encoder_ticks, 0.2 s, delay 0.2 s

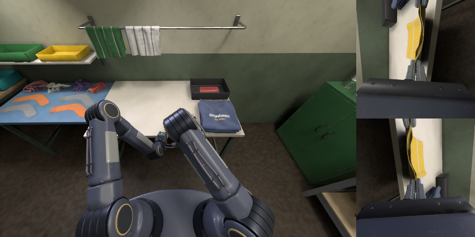R joints -44 79 -40 118 -1 -60 -57, 537 -58 881, 83 24 -49, 51 0 86, 3. L joints 6 66 11 119 3 -62 -118, 535 77 881, 84 -21 -49, -51 -1 -86, 3. Torso joints 593. Base. Head 0 49. Camera 52 1 1604, 66 0 -75, 0 -100 0
1550,2950,1595,3387,2041,1367,1404,3,2120,2801,2175,3399,2079,1341,708,3,593,0,0,2048,2047,2603

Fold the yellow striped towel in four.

1527,2701,1593,3421,1830,1681,1470,4,2035,2583,2174,3436,2331,1643,640,4,593,0,0,2048,2049,2603
